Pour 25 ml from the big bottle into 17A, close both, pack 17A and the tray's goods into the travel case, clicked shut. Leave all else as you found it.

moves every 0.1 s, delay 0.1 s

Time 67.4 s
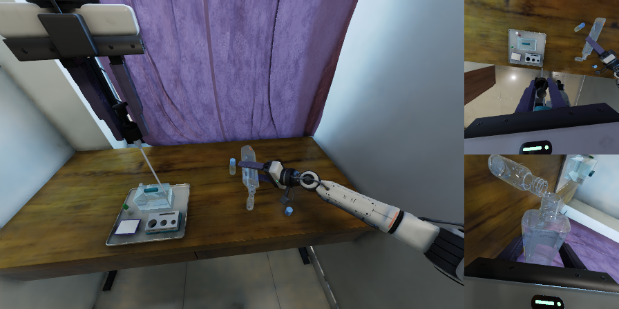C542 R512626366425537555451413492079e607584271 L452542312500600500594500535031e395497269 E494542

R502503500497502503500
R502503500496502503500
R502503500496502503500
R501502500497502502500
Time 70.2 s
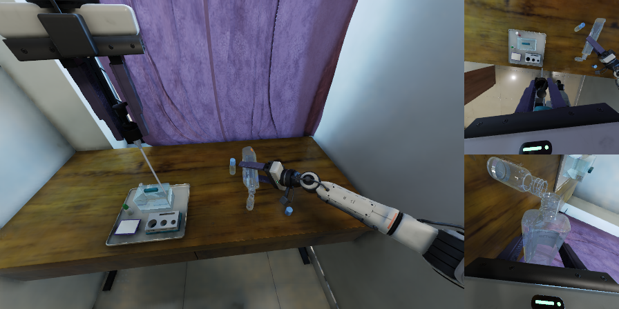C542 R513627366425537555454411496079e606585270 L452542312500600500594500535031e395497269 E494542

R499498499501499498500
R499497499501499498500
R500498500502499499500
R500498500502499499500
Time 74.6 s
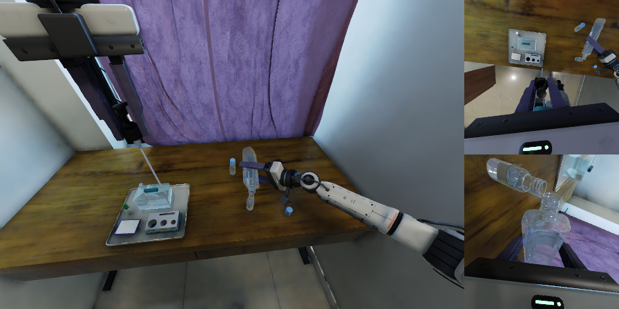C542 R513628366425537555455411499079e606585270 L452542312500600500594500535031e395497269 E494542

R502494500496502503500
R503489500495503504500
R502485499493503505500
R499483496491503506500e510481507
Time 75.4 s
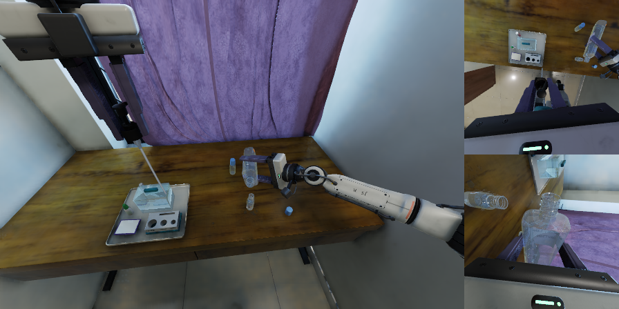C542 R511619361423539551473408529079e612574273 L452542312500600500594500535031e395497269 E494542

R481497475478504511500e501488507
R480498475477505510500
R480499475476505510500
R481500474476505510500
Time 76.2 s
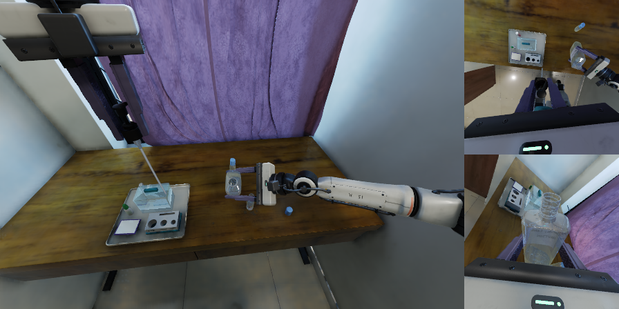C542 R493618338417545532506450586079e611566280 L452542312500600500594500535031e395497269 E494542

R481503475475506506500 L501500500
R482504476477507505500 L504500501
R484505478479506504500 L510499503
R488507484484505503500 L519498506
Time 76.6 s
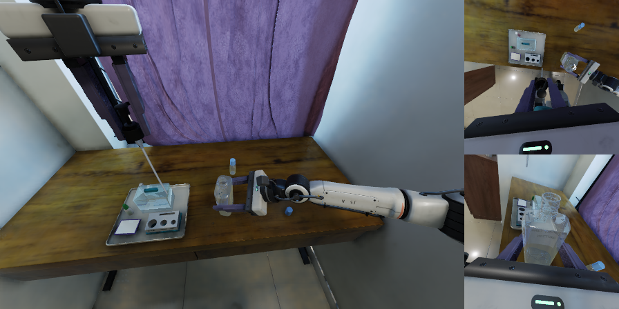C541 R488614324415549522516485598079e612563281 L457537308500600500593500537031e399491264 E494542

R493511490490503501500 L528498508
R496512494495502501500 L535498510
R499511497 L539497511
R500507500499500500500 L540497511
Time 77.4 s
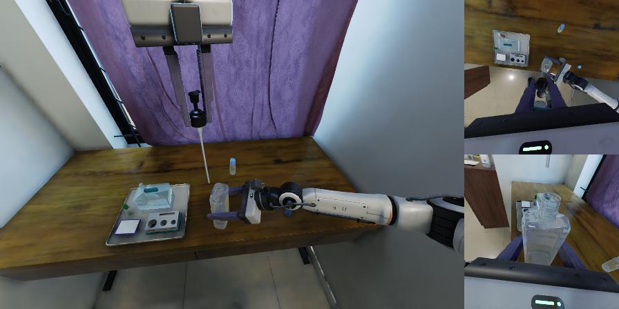C542 R482627323416550519522500597079e605573281 L484540320499600500594501535031e422493280 E494542

R500500500 L512499504
L505500502
hold
hold
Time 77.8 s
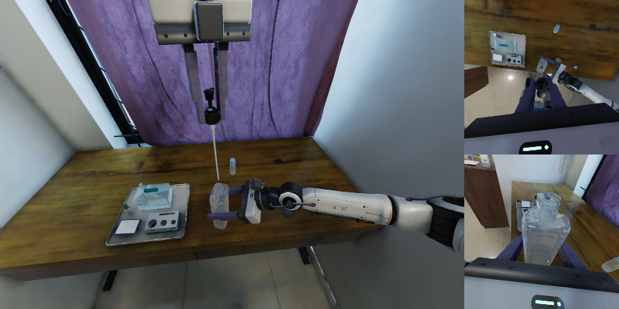C541 R485621320415550518520500598079e609567281 L491534319500600500593500537031e432487277 E494542

hold
L500500500
hold
hold
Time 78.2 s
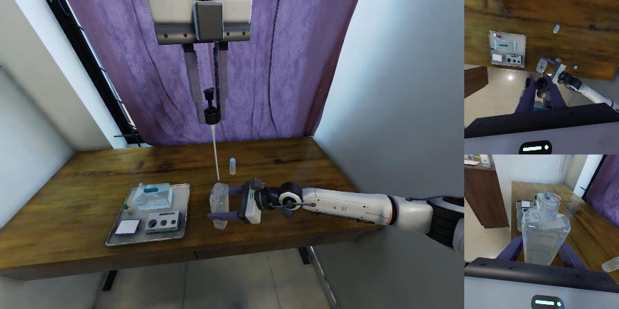C541 R485621320415550518520500598079e609567281 L491534319500600500593500537031e432487277 E494542

hold
L500501499
L499503497
L499505496
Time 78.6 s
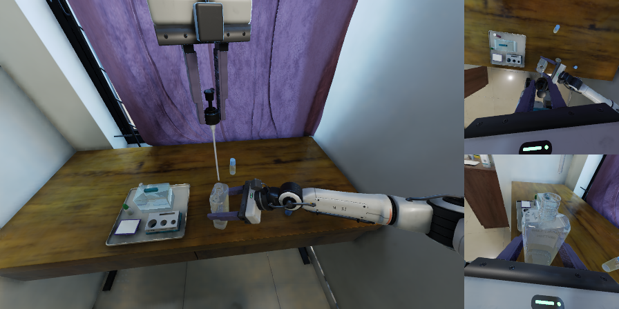C541 R485621320415550518520500598079e609567281 L491534318500600500593500537031e432487277 E494542

L499508496
L499511497
L499514498
L500518499
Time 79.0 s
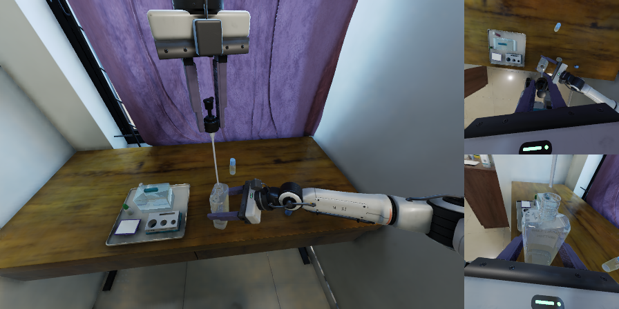C541 R485621320415550518520500598079e609567281 L491539317500600500593500537031e430488277 E494542

L500525500
L500531501
L500537502
L501543502
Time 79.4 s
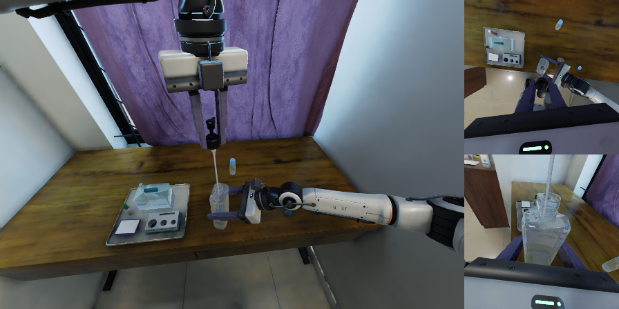C542 R482627323416550519522500597079e605573281 L488556320500600500594500535031e423497283 E494542

L501546502
L501546502
L501544502
L500541502
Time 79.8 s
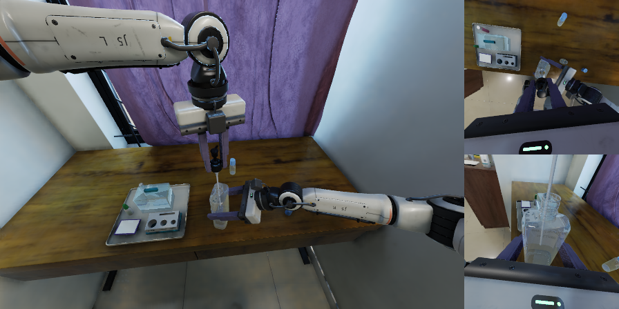C541 R485621320415550518520500598079e609567281 L491571318499600500593500537031e425500283 E494542

L500533502
L500525502
L500517501
L501510500
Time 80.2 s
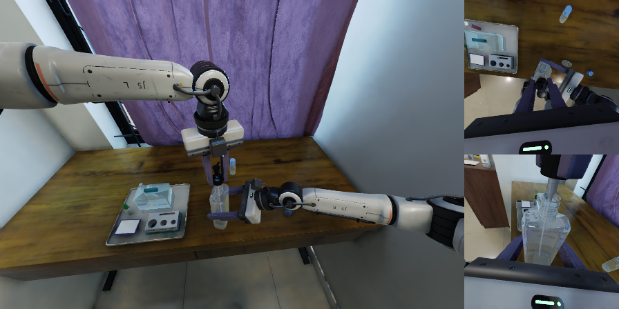C541 R485621320415550518520500598078e609567281 L491586319500600500593500537031e424507286 E494542

hold
L500501500
hold
hold
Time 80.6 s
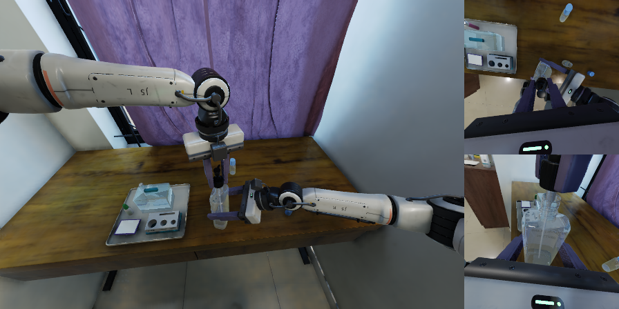C542 R482627323416550519522500597079e605573282 L489593322500600500594500535031e421514291 E494542

hold
hold
hold
L500500501
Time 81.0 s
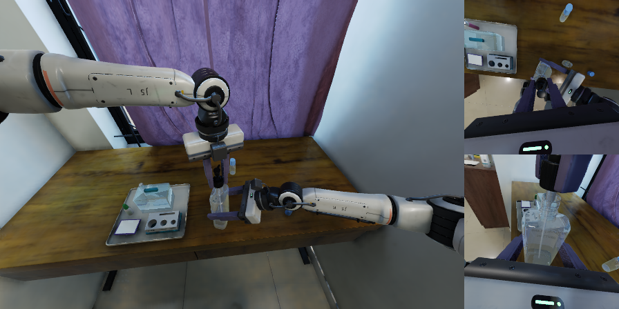C542 R482627323416550519522500598079e605573282 L488593322500600500594500535031e421514291 E494542

L499500502
L499501502
L500503502
L500505501
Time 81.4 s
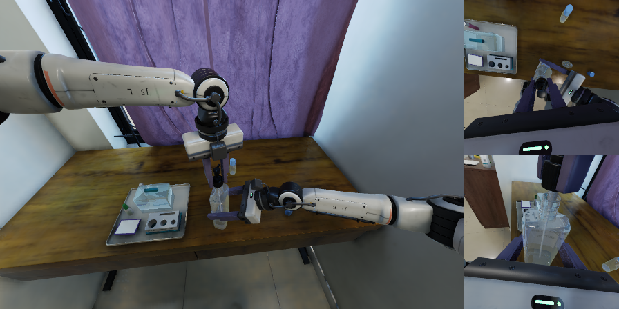C542 R482627323416550519522500598078e605573282 L488593322500600500594500535031e421514291 E494542

L500506500
L500505499
L500505499
L500506500
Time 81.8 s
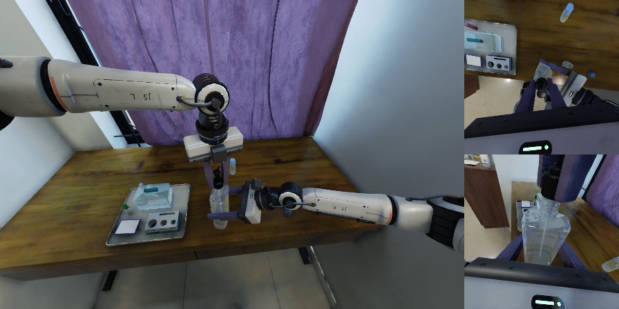C541 R485621320415550518520500598078e609567281 L491590319500600500593500537031e425509287 E494542

L500506500
L500500500
hold
hold
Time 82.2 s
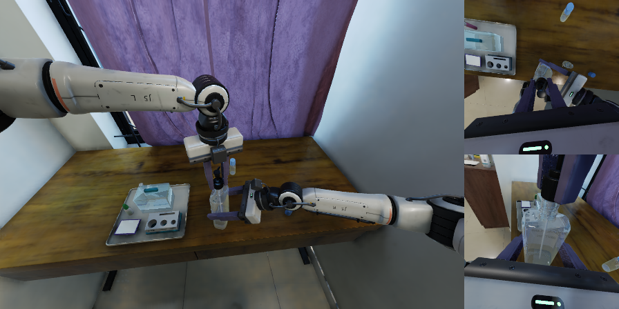C541 R485621320415550518520500598079e609567281 L491590320500600500593500537031e425510287 E494542

hold
hold
hold
hold
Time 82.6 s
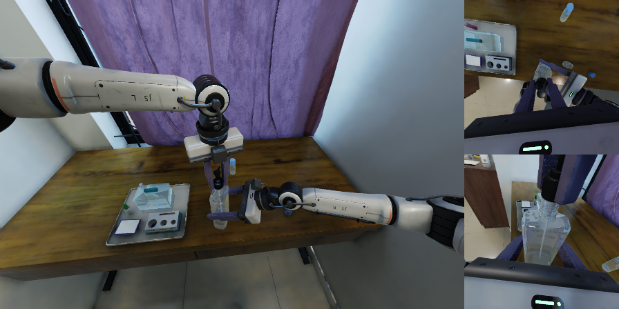C541 R485621320415550518520500598079e609567281 L491590320500600500593500537031e425510287 E494542

L500501499
L500502499
L500503499
L499504500
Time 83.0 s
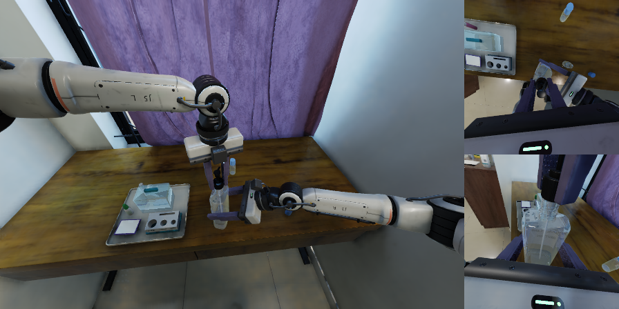C542 R482627323415550519522500598079e605573282 L488596322500600501594500535031e421515291 E494542

hold
hold
L500504499
L499504499
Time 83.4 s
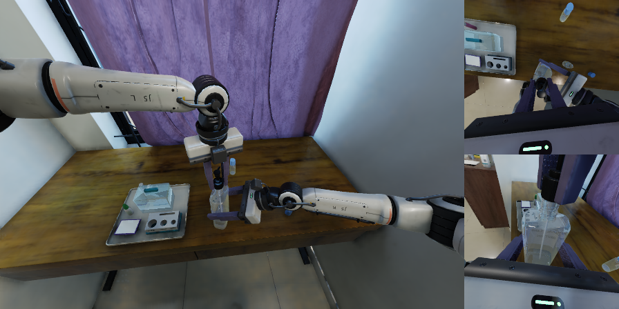C541 R485621320415550518520500598079e609567281 L491590320500600500593500537031e425510287 E494542

L499503500
L500503500
L501504499
hold
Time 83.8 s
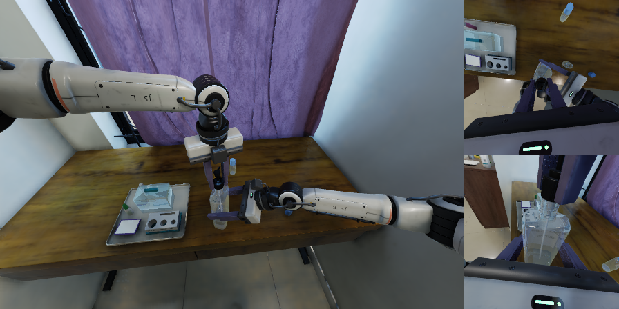C541 R485621320415550518520500598079e609567281 L491590320500600500593500537031e425510287 E494542

L500504498
L500503498
L499503498
R500500501 L498504499
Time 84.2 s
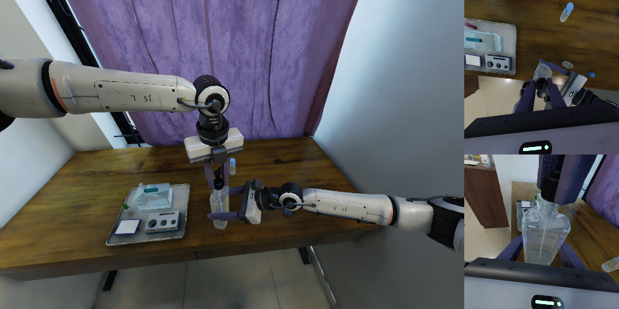C541 R485621320415550518520500598079e609567281 L492590319500600500593500537031e425510287 E494542

L500501500
L501501500
L502503500
L501504500
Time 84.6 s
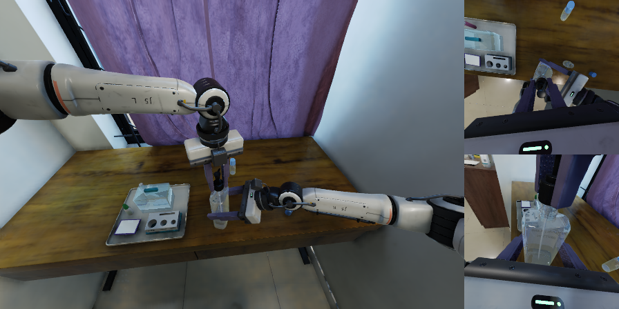C541 R485621320415550518520500598079e609567281 L492591319500600500593500537031e425510287 E494542

L500504500
L500504500
L500504500
L500504500
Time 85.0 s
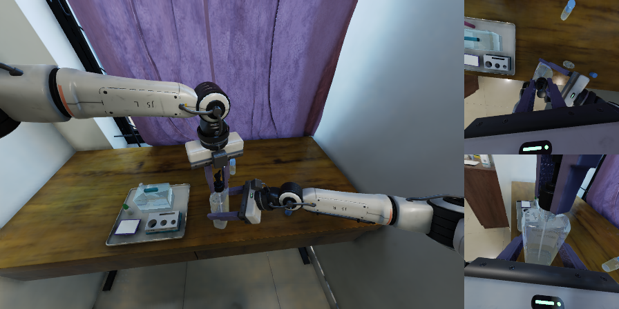C541 R485621320415550518521500598079e609567281 L492593319500600500593500537031e425511288 E494542

L500504499
L500505500
L500506500
hold
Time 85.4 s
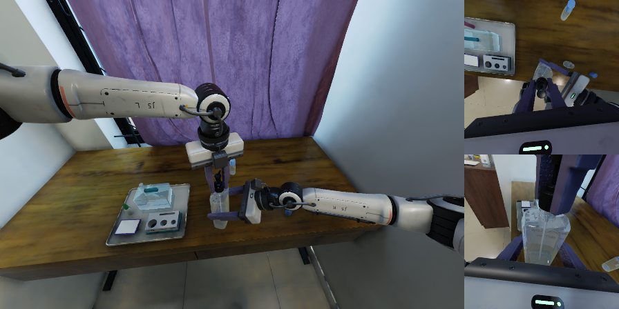C541 R485621320415550518521500598079e609567281 L492593319500600500593500537031e425511288 E494542

L499505499499500500500
hold
L499504499499500501500
hold
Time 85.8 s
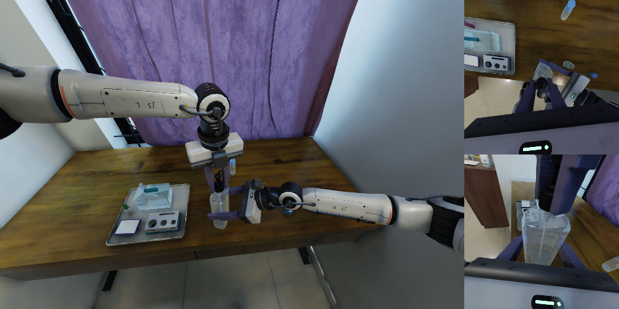C542 R482627324416550519522500597079e605573282 L489599322500600500594500535031e421517292 E494542

R500500500500500500500 L500500500500500500500
hold
hold
hold
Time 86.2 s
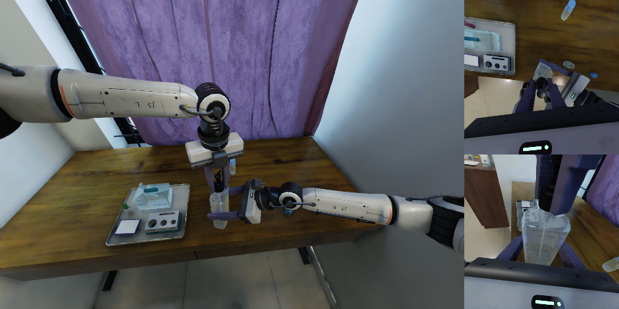C541 R485621320415550518520500598079e609567281 L492593319500600500593500537031e425511288 E494542

hold
L500500500500510499500
L500501500500521499500
L500501500500534499500
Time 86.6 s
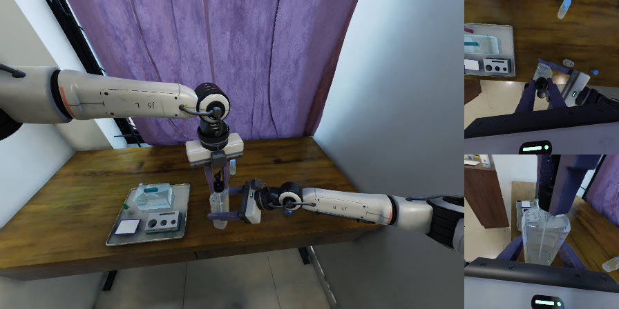C542 R482627323416550519522500597079e605573282 L489599322500600500597500525031e421517292 E494542

L500501500500545499500
L500501500500549499500
L500501500500550499500
L500501500499550500500
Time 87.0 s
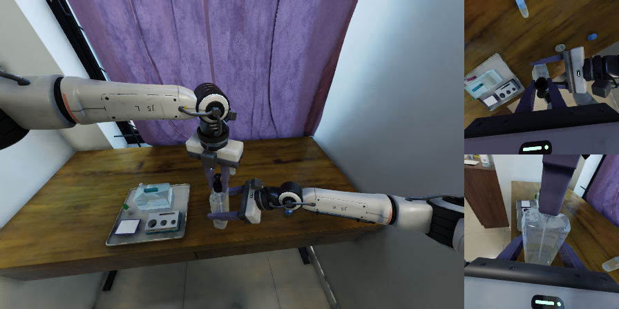C541 R485621320415550518521500598079e609567281 L492593319500600500592500461031e424515288 E494542

L500501500499550500500
L500501500499551499500
L500501499499551499500e500504501
L500501499499550500500
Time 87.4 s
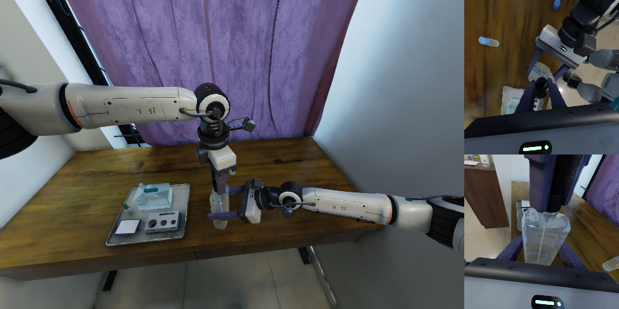C542 R482627324416550519522501597079e605573282 L489599322500600500536500407031e420524293 E494542

L500501499500550500500
L500501500499550500500
L499501500499551500500
L499501500499551500500
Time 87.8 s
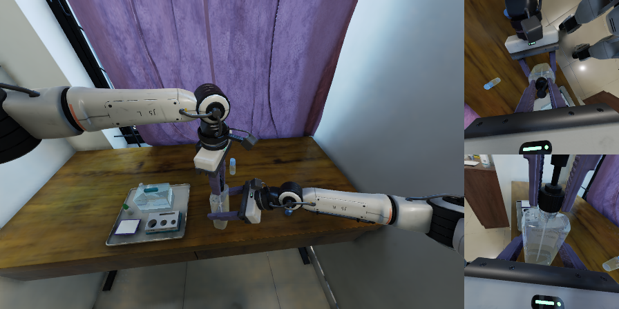C541 R485621320415550517521501598079e609567281 L492594319500600500453500411031e423520289 E494542

L499501500499550500500
L500501500500550501500
L500501500500551501500
L500501500500551501500
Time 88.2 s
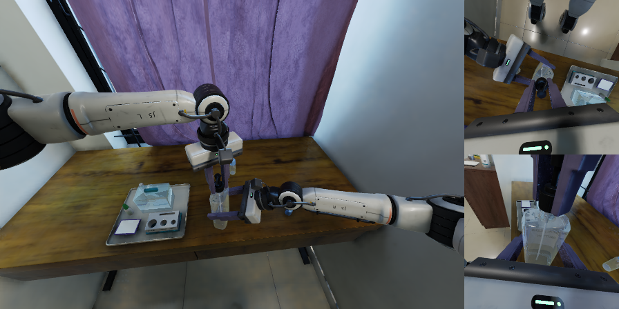C541 R485621320415550517521501598079e609567281 L492594319500600500408500460031e422522289 E494542

L499501500500550500500e500499500
L500501501500550501500
L500501501500549501500
L500500500500540501500
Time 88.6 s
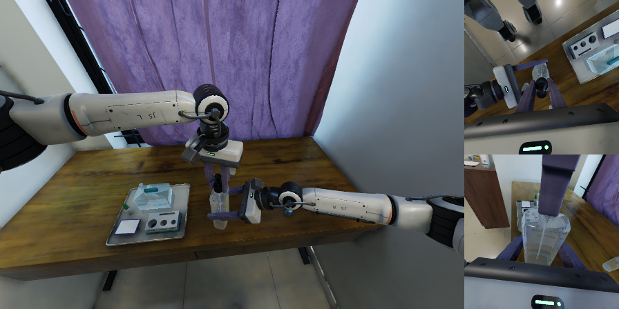C541 R485621320415550517521501598079e609567281 L492594319500600500410500544031e422523290 E494542

L500501500500528501540
L500501501500515500540
L500500501500505500540
L500500501500500501540
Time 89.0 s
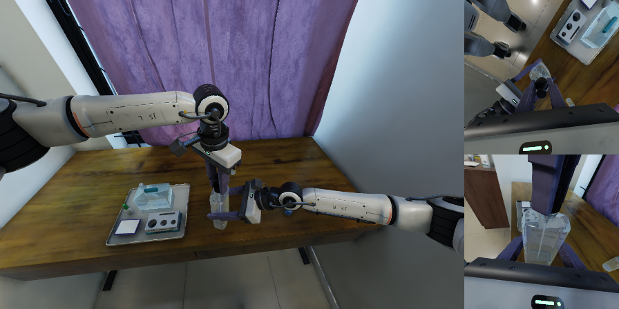C542 R482627323415550519522501597079e605573282 L489600322500600500426500568032e419530294 E494542

L500500500500500501535
hold
hold
L500500500
